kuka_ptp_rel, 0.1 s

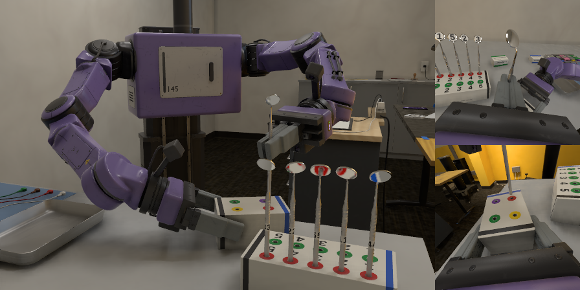R joints 58 28 124 48 110 68 -105, 691 -121 836, 29 89 -35, 95 -30 0, 84. L joints 97 7 54 47 42 -37 87, 728 -73 963, 40 -88 -26, -91 -42 0, 4. Torso joints 680. Camera 1261 -375 1104, -91 37 -22, 37 93 0

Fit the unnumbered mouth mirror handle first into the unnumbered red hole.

R: GRIP(68.0)
L: PTP_REL {A1 -0.24, A2 -0.12, A3 0.01, A4 -0.33, A5 0.01, A6 -0.15, A7 -0.01}
L: GRIP(0.0)
